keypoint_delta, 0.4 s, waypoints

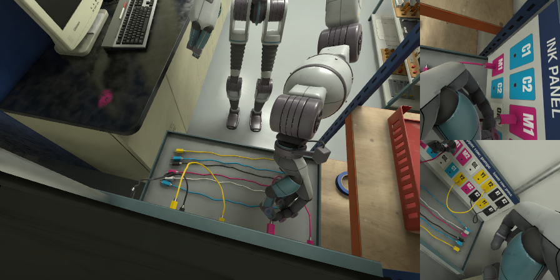R -62 404 511, -31 95 1, -24 -7 -97, 17, tips 24 32 133, 26 84 135, 8 54 92. L 106 540 66, -60 50 -63, -71 -69 13, 0, tips 27 -46 134, 28 -63 136, 9 -56 79. Base. Camera 1539, -7 88 46, 100 7 0

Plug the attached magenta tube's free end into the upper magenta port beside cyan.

R500500500502500505499500496t500500500i500500500m500500500 L497501489497497500504503499t502474483i505524481m500500500 B500500500
